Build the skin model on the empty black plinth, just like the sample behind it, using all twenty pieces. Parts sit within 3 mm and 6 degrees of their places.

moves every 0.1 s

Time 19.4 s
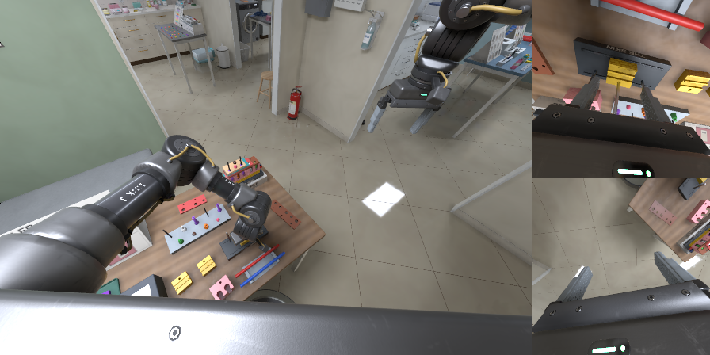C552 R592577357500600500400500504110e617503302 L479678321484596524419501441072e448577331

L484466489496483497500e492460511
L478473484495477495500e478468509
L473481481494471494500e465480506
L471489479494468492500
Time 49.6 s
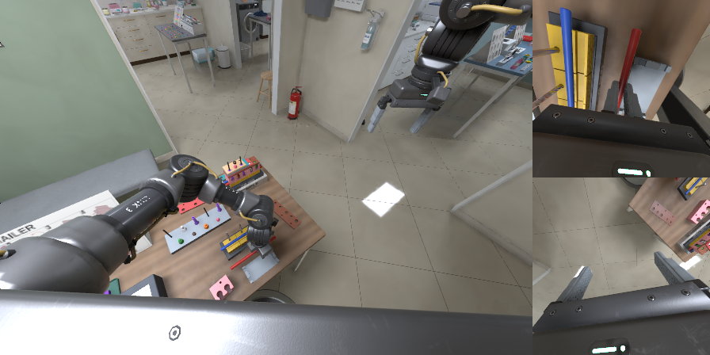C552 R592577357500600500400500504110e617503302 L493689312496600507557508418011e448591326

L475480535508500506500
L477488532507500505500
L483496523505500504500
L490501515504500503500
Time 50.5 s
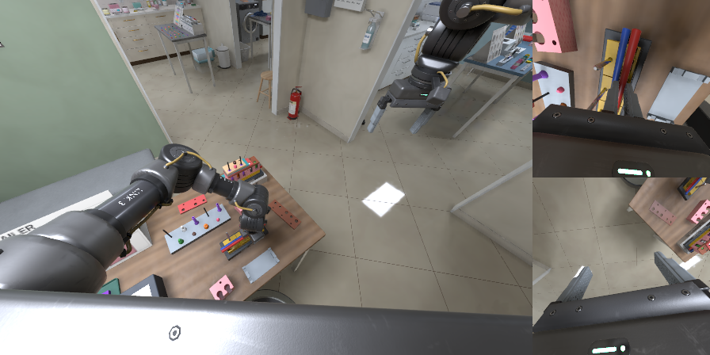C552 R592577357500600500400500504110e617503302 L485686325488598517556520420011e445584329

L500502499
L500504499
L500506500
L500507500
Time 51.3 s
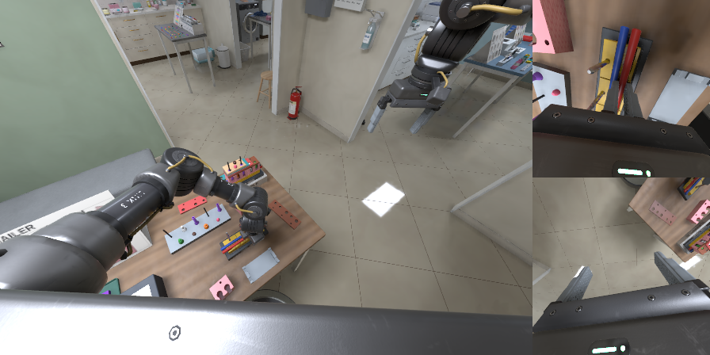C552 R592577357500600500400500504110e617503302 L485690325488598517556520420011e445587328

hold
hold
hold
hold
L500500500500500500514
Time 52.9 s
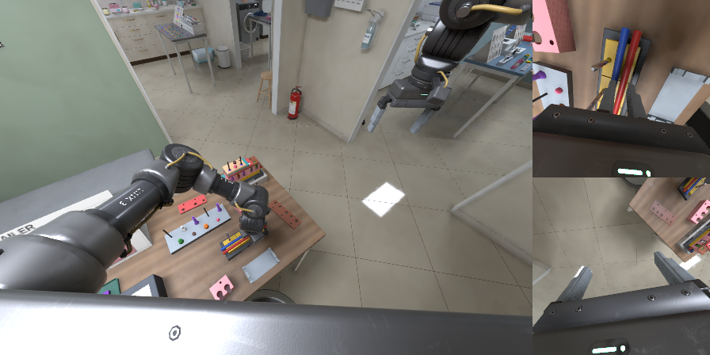C552 R592577357500600500400500504110e617503302 L485686325488598517556520420020e445583329

L497470507499499499500
L495468514498498499524
L492473525497496498500
L489480536496495497524
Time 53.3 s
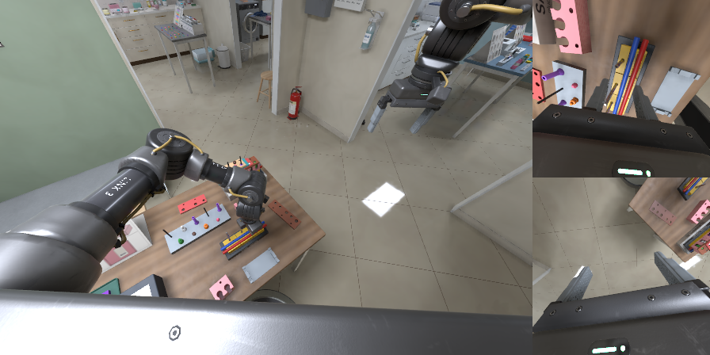C552 R592576357500600500400500504110e617503302 L483674331490598514559518421044e440574333

L487489545495494496500
L486498549494493496515
L486509549494493495500
L487517546495494495500
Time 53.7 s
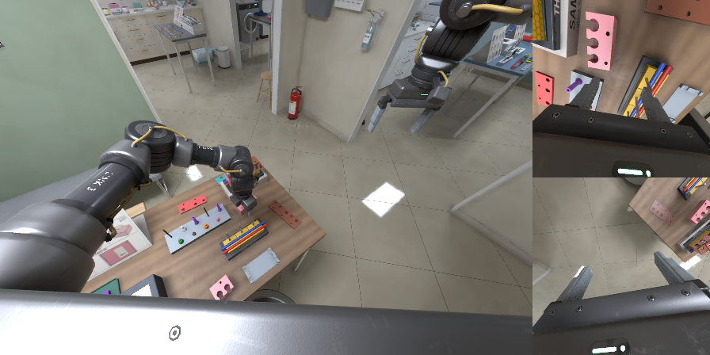C552 R592576357500600500400500504110e617503302 L478672348494600506566509425073e432571334

L489522540496495496500
L491523532497496497500
L495520521499497498500
L497515511500498499500
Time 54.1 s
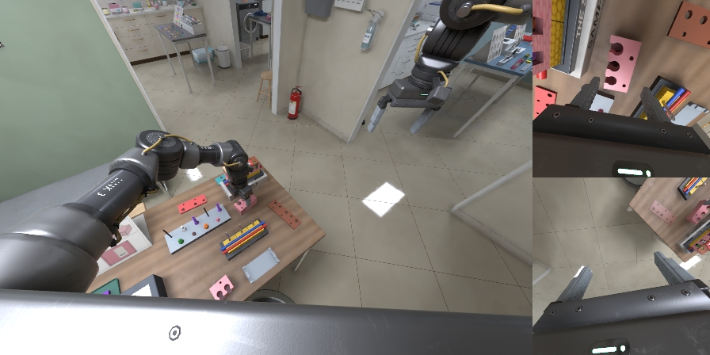C552 R592577357500600500400500504110e617503302 L474680363499600500571501430073e436576332

L499509505
L499504501
hold
hold
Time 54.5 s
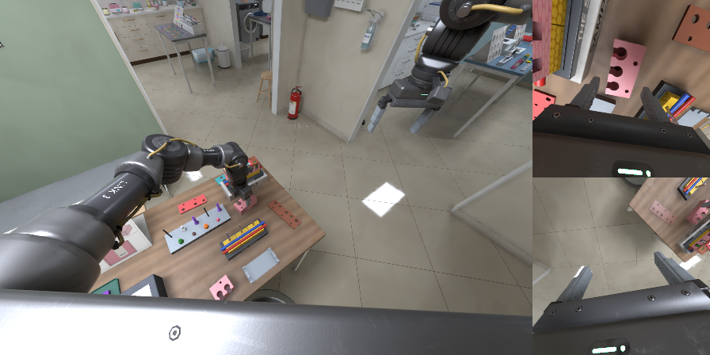C552 R592576357500600500400500504110e617503302 L473684365500600500572500431073e437578332

hold
L500505500
L500510500
L500517499
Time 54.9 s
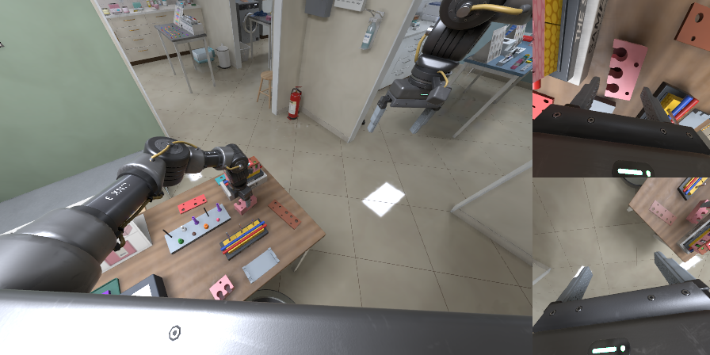C552 R592576357500600500400500504110e617503302 L473686366500600500572500431073e438580331

L500520499
L500521499
L500518500
L500512500
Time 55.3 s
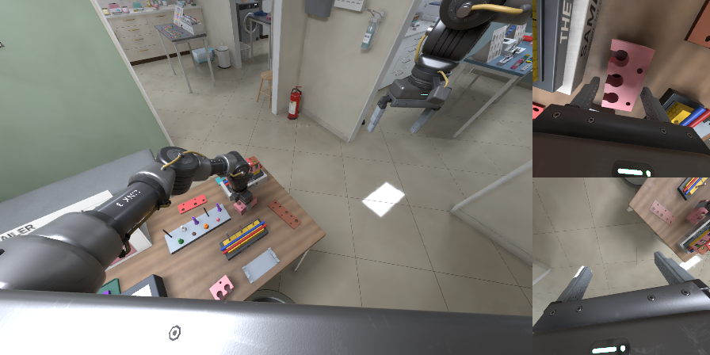C552 R592577357500600500400500504110e617503302 L473694365500600500572500431073e442586328

L500507500
hold
hold
hold
L500499500500500499470
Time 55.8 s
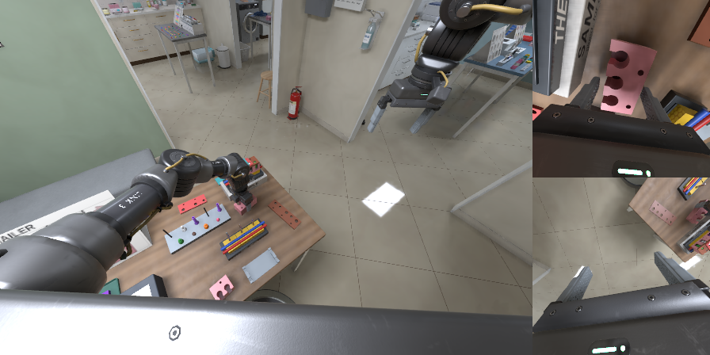C552 R592576357500600500400500504110e617503302 L473696365500600500572500431073e443587328

hold
L500500500500500500500
hold
hold
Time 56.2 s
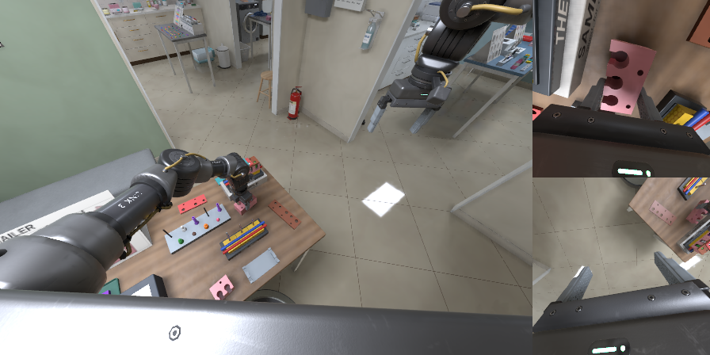C552 R592576357500600500400500504110e617503302 L473696365500600500572500431053e443587328

hold
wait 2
L500496499
L500491499
L500482500500499500500
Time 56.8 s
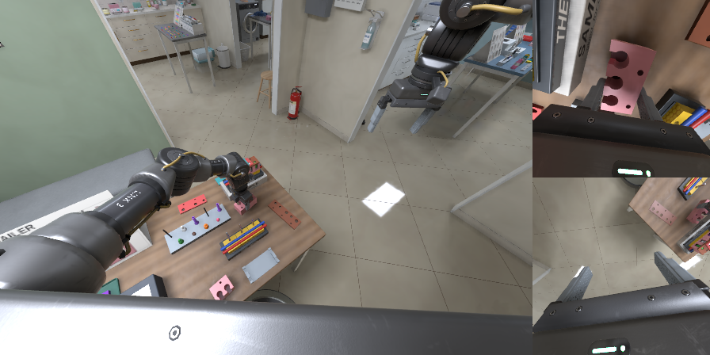C552 R592577357500600500400500504110e617503302 L473695365500600500572500431053e442586328

L500476499500497500500
L500471496500491500500
L499470491500485500500
L499472488500477500500
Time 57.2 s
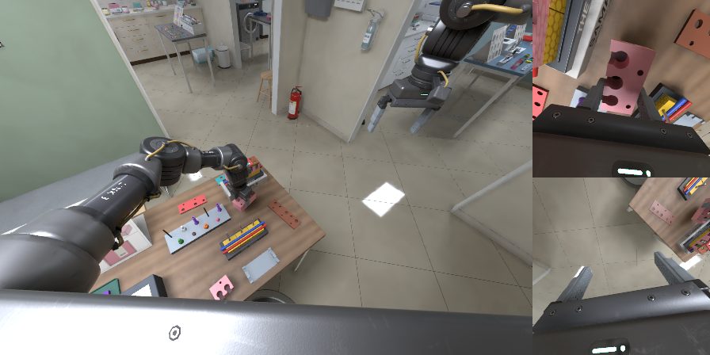C552 R592577357500600500400500504110e617503302 L473683363500600501580501440053e434579331

L500475484499470499500
L500477482499466499500e479494500
L500477482500465500500e483494500
L500477482500465500500e483495499
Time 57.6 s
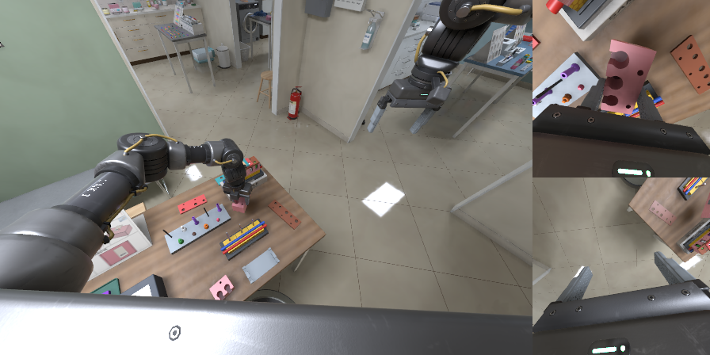C552 R592577357500600500400500504110e617503302 L473674356500600500598500482053e425576331

L500478481500465500500e485492500
L500479481499465500500e490487502
L500478481499465500500e493481504
L500479482500465500500e494479504
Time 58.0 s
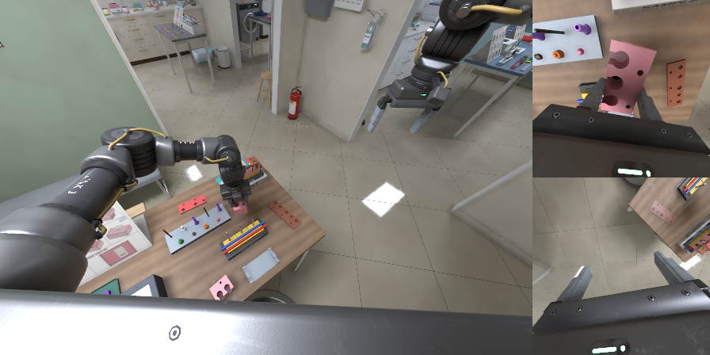C552 R592577357500600500400500504110e617503302 L473664349500600500594500533053e420571332

L500481481500464500500e496479504
L500485481499464500500e497481503
L500489481499465500500e499488502
L500493482500465500500e501489502
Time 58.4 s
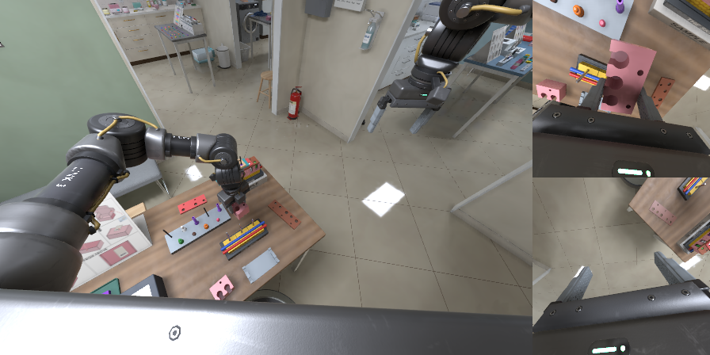C552 R592577357500600500400500504110e617503302 L473658341500600500566500575053e418564333

L499497482500465500500e501494501
L500498482500465500500e501495501
L500499481499464500500e501495501
L500498481500464500500
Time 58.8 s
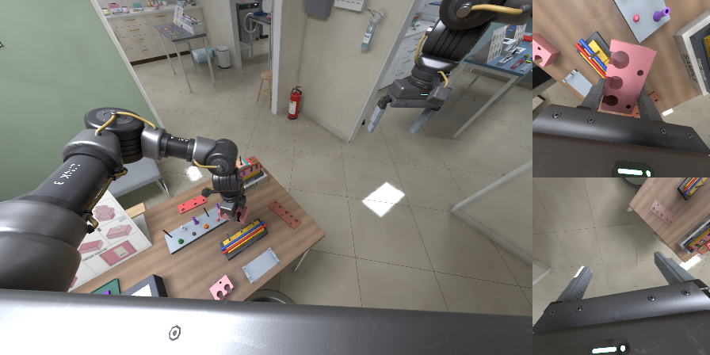C552 R592577357500600500400500504110e617503302 L473657333500600500520500598053e419561333

L500498481500465500500
L500498481500464500500e503497501
L500499482500465500500e505494502
L500499484500469500500e502498501
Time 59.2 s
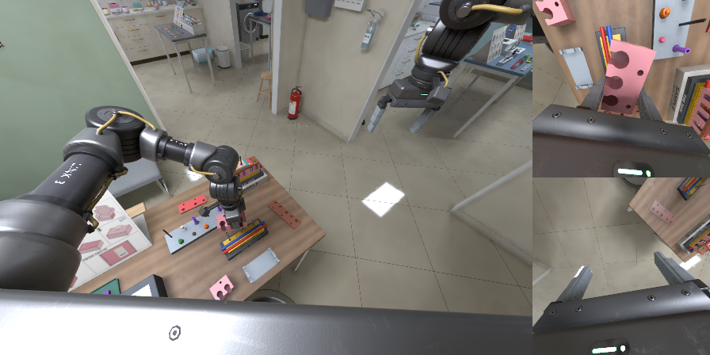C552 R592577357500600500400500504110e617503302 L473657326500600501469499595053e419561334

L500501486499474500500
L499503491499482500500
L499504494500489500500
L500503497500495500500
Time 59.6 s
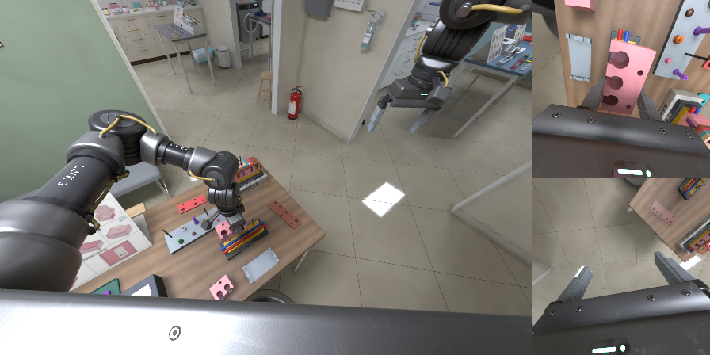C552 R592577357500600500400500504110e617503302 L472658321500600500444500583053e419563333

hold
L500500500
hold
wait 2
L500503500
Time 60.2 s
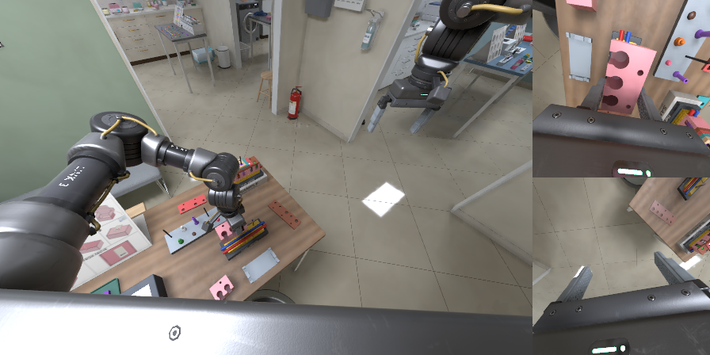C552 R592577357500600500400500504110e617503302 L473658321500600500443500582053e419564333

L500507500
L500510499
L500511499
L500511499
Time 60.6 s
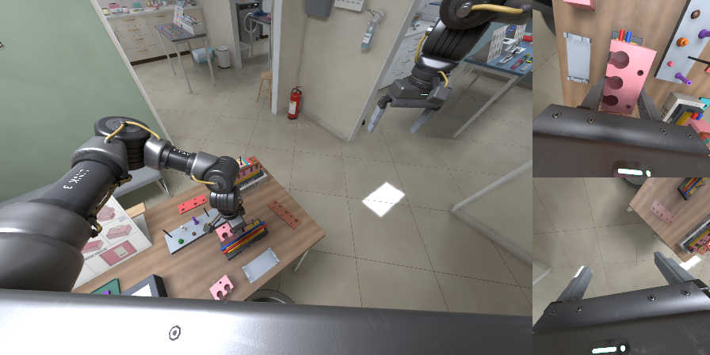C552 R592577357500600500400500504110e617503302 L473662321500600500443500582053e419567333

L500510500
L500513500
L500517500
L500520500
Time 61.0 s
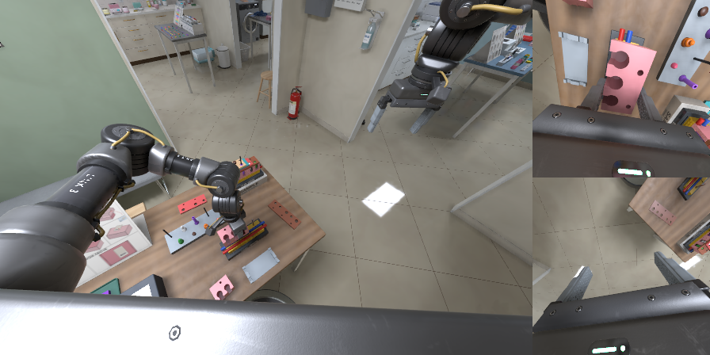C552 R592577357500600500400500504110e617503302 L473669321500600500443500582053e420572332

L500521500
L500522500e504514496
L500522499e504513496
L500520499e503513496
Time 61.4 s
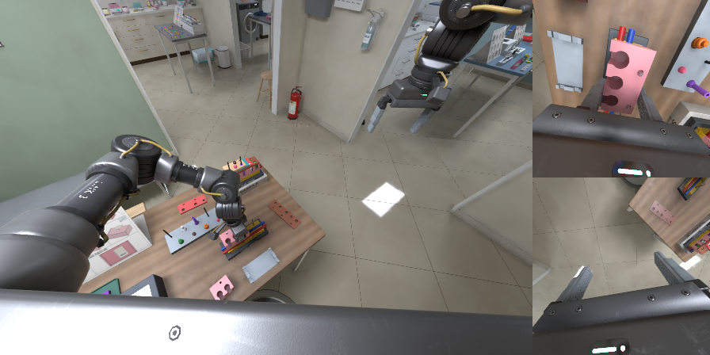C552 R592577357500600500400500504110e617503302 L473677321500600500443500582053e421578330

L500517500e502512496
L500511500e502509497
L500506500e502504499
L500502499
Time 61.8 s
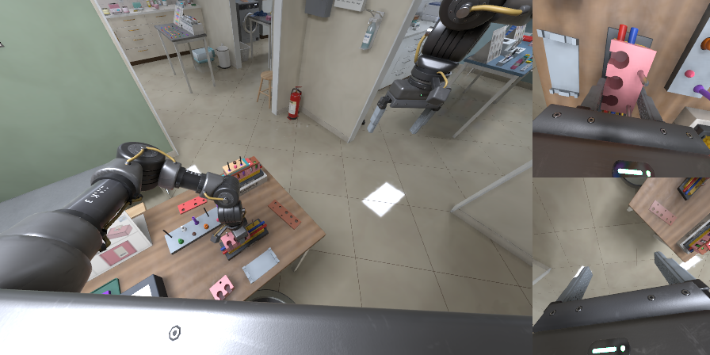C552 R592577357500600500400500504110e617503302 L473684321500600500443500582053e421582329

hold
hold
hold
L500501500500500500514
hold
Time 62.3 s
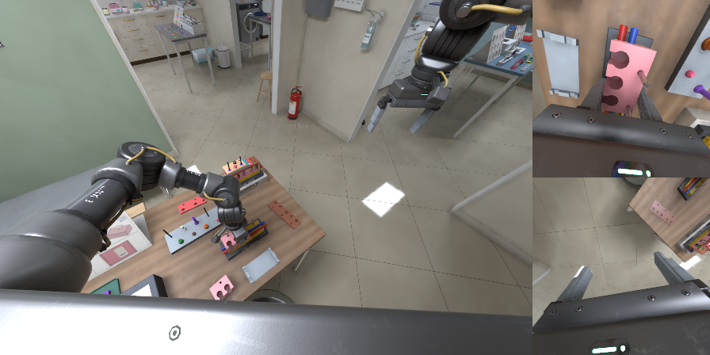C552 R592577357500600500400500504110e617503302 L473684321500600500443500582054e422582329

hold
hold
hold
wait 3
L499496500
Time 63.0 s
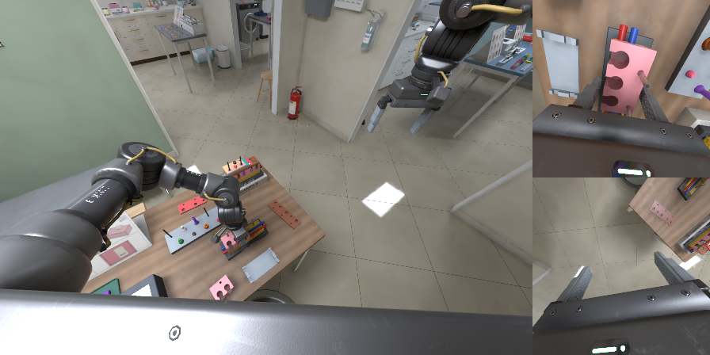C552 R592577357500600500400500504110e617503302 L473684321500600500443500582067e422582329

L499491500
L500483500
L500476499
L499470497500499500500
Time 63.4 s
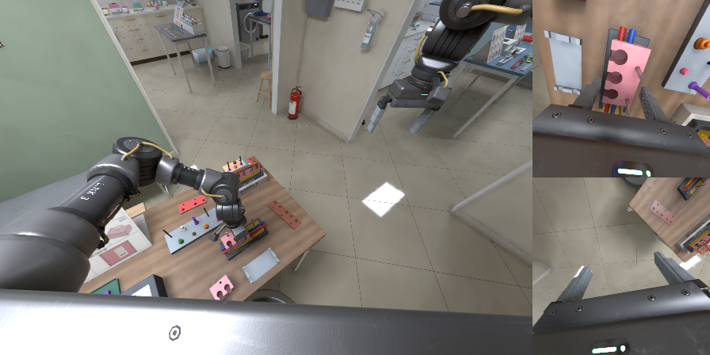C552 R592577357500600500400500504110e617503302 L473677321500600500443500582067e420578330

L498468492500499500503
L495472482500499500500
L493479472500498500504e499488503
L490491461500497500500
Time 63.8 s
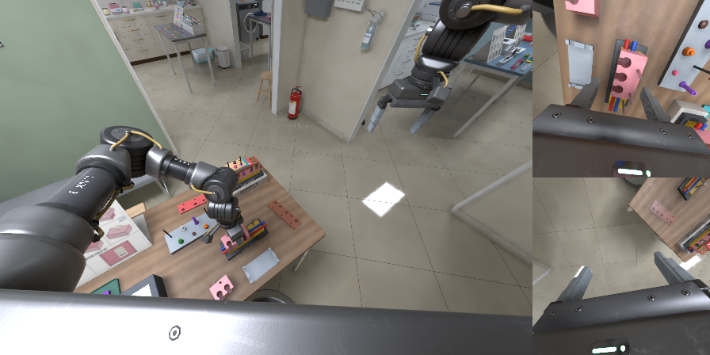C552 R592577357500600500400500504110e617503302 L471666314500600501441500581071e419571332

L488502455499497501500
L488512452499497500500
L488519452500497500500
L487524452500497500503
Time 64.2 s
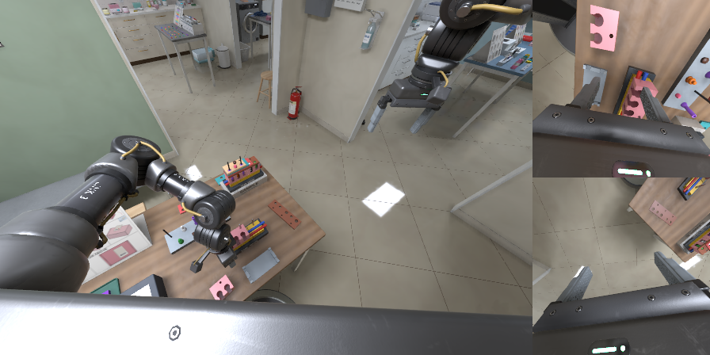C552 R592576357500600500400500504110e617503302 L466670295500600500437500578071e420580329

L488525455500497500500
L490524461
L492522467500498500500e504528486
L495517479e501519489
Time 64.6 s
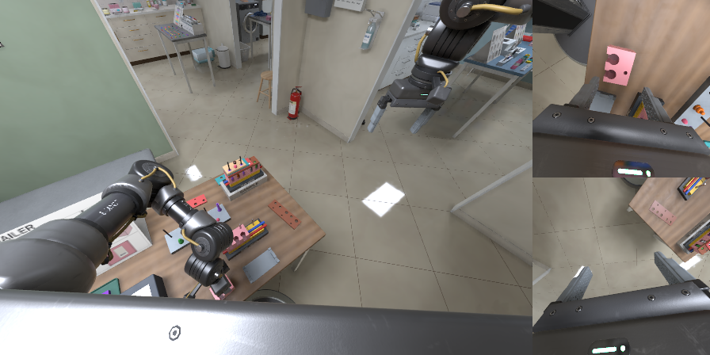C552 R592577357500600500400500504110e617503302 L461680278500600500435500576074e423595323

L497513488e498513492
L498508495
L499503499
L500501500
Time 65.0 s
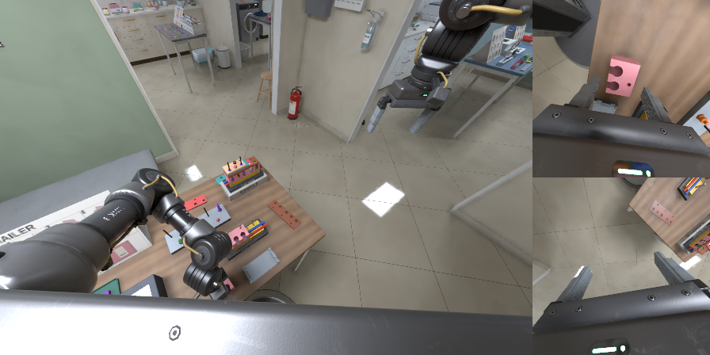C552 R592577357500600500400500504110e617503302 L461684275500600500434500575074e422598321

hold
hold
hold
L500504500
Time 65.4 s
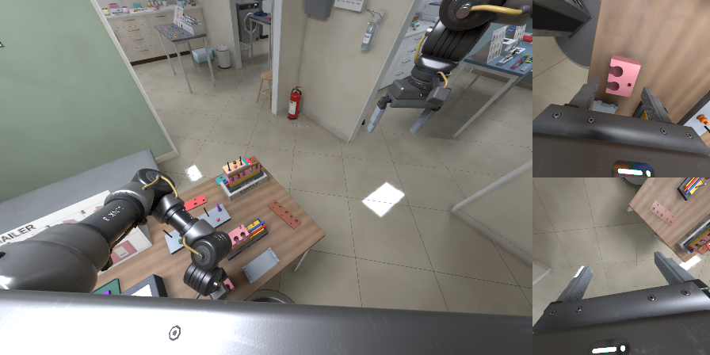C552 R592577357500600500400500504110e617503302 L461684275500600500434500575074e422599321

L499510500
L499517500
L499520500
L500520500e483515485
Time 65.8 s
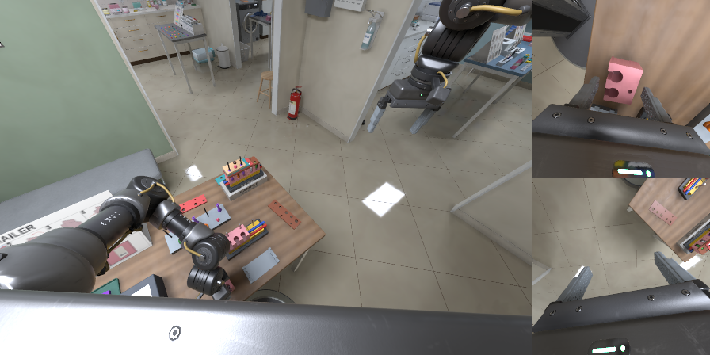C552 R592577357500600500400500504110e617503302 L460691275500600500434500575074e418602317

L500518500e482516483
L500512499e487512487
L500506500
L500502500
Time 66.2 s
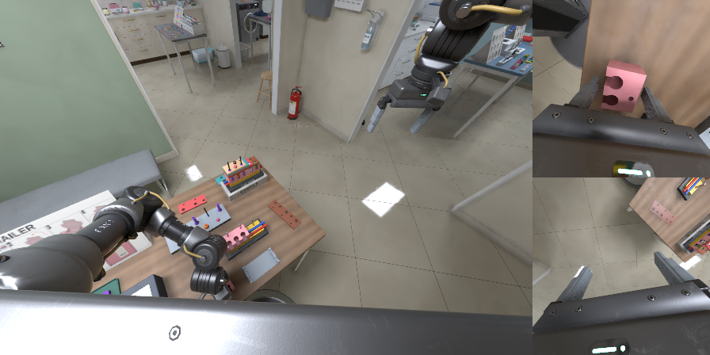C552 R592577357500600500400500504110e617503302 L461696275500600500434500575074e413607312

hold
hold
L500500500500500500468
hold
hold
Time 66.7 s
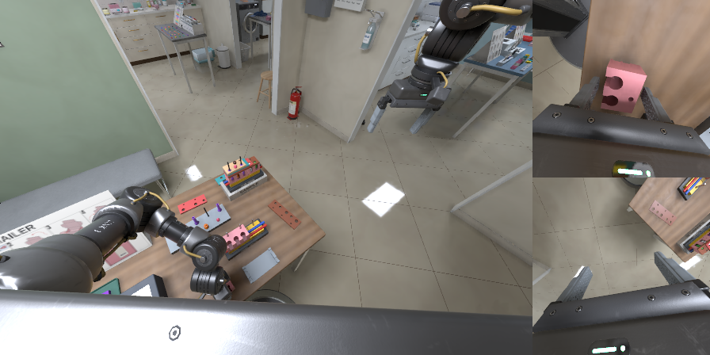C552 R592577357500600500400500504110e617503302 L460696275500600500434500575074e413607312

hold
hold
hold
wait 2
L500496500
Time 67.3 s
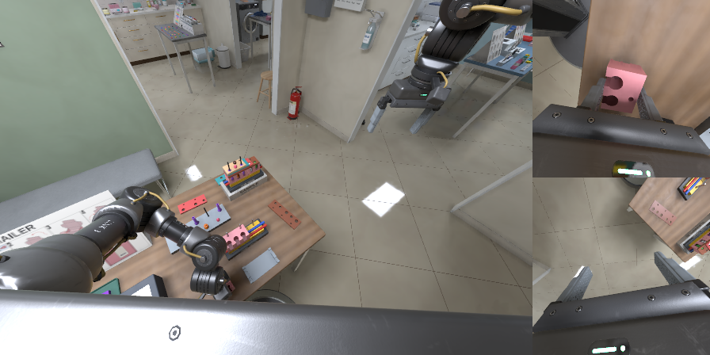C552 R592577357500600500400500504110e617503302 L460696275500600500434500575053e413607312

L500491501
L503484505
L506477511
L510470520500501500500e518474523
